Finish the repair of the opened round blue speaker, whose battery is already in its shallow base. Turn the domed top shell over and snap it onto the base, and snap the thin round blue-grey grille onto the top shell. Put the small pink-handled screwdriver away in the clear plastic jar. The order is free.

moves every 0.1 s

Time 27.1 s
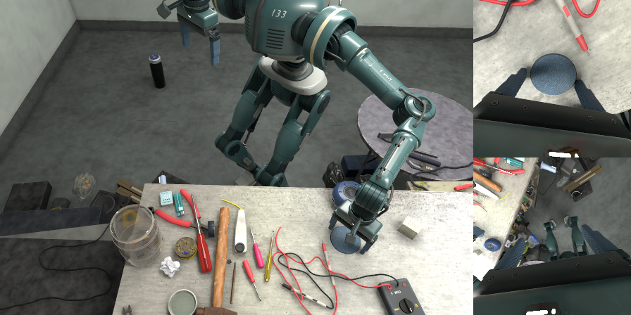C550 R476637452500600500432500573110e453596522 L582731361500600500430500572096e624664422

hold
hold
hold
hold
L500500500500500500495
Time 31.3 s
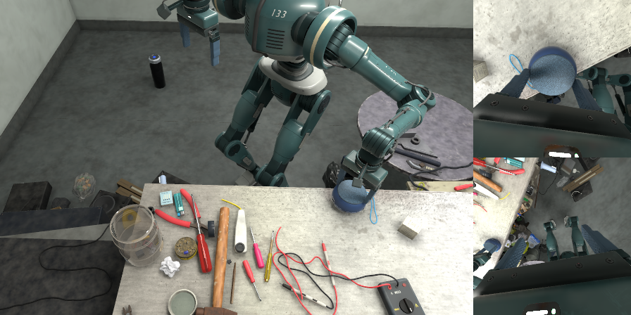C550 R476638452500600500432500573110e453596522 L590716393499600500430499571085e639675448

hold
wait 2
L500500500500500500510
L500500500500500500508
hold
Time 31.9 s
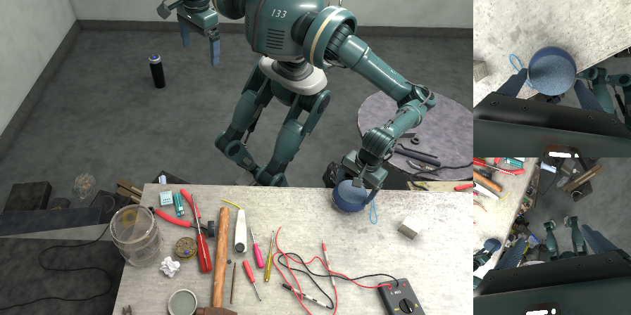C550 R476638452500600500432500573110e453596522 L590717393499600500430499571093e639675448

hold
hold
L500497500
L500492500500500500475
L499491499
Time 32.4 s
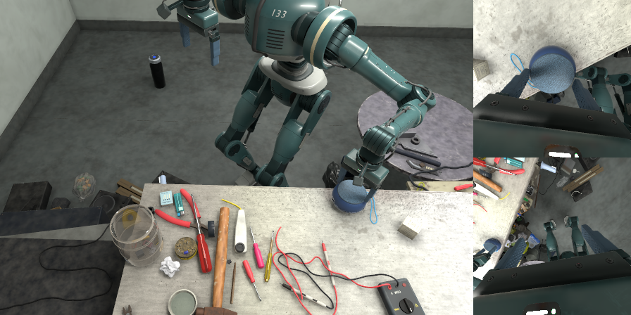C550 R476638452500600500432500573110e453596522 L590714393499600500430499571080e639675448

L498495497
L499500497
L500502498
L500502500
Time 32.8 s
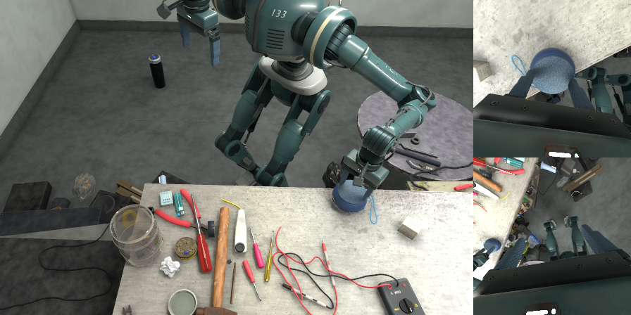C550 R476638452500600500432500573110e453596522 L590714392499600500430499571068e639675447

hold
hold
hold
L500502500
L500505500
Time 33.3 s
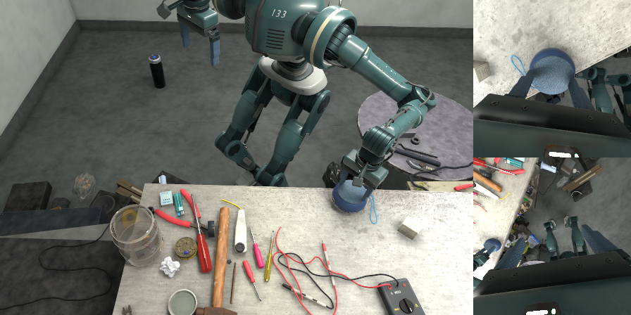C550 R476638452500600500432500573110e453596522 L590715393499600500430499571068e639675447

L500507500
L500507500
L500508500
L500511500
